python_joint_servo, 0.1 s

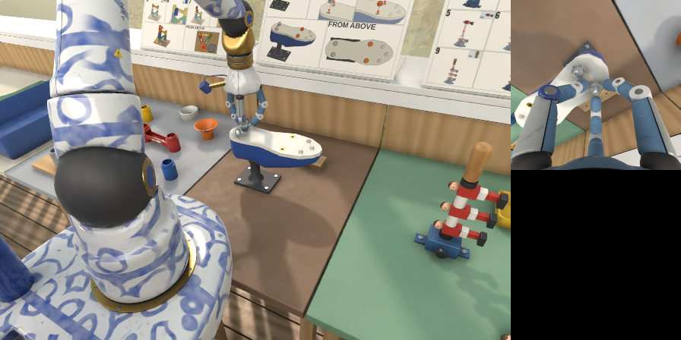R joints -34 32 -30 105 21 48 -27, 506 80 169, 0 1 -100, 94 34 1, 25, tips 0 -20 147, 18 10 147, -17 10 146. Torso joints 581. Base. Camera -114 -328 589, 67 42 -61, 49 -87 -7
arm.servo_j([-0.586, 0.557, -0.528, 1.839, 0.374, 0.840, -0.476])
arm.gripper.move(0.025)
arm.move_thumb(0.000, -0.020, 0.147)
arm.move_index(0.018, 0.010, 0.147)
arm.move_middle(-0.017, 0.010, 0.146)
torso.move(0.581)
base.move(0.000, 0.000, 0.000)

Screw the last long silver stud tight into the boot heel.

arm.servo_j([-0.493, 0.532, -0.406, 1.838, 0.285, 0.827, -0.867])
arm.move_middle(-0.018, 0.011, 0.146)
